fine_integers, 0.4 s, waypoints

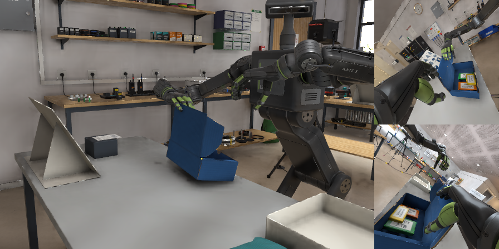R 466 -47 984, 0 55 -83, -4 83 55, 93, tips 15 -7 124, 21 101 126, 4 100 125, -13 103 121, -30 99 105. L 406 245 1086, 14 -38 -91, -43 80 -41, 49, tips 14 -15 124, 21 -79 125, 4 -80 125, -12 -80 121, -27 -82 109. Base. Camera 1013 1016 1202, -45 -87 -20, -89 46 1
46551,-4748,98395,-649,29911,9003,9300,1501,-745,12444,2100,10060,12556,392,10050,12508,-1253,10328,12115,-3020,9946,10489,40613,24456,108564,-7246,29383,-6428,4948,1446,-1520,12440,2091,-7941,12513,407,-7993,12530,-1245,-7966,12149,-2716,-8166,10915,0,0,0

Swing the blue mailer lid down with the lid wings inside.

48235,-4615,96171,-625,29866,8985,9310,1503,-713,12434,2093,10017,12554,396,10031,12502,-1716,10503,12052,-2387,9962,10480,40609,24460,108554,-7236,29384,-6433,4966,1455,-1455,12443,2087,-7961,12510,403,-7976,12529,-1247,-8027,12146,-2724,-8158,10918,-2,-5,-2
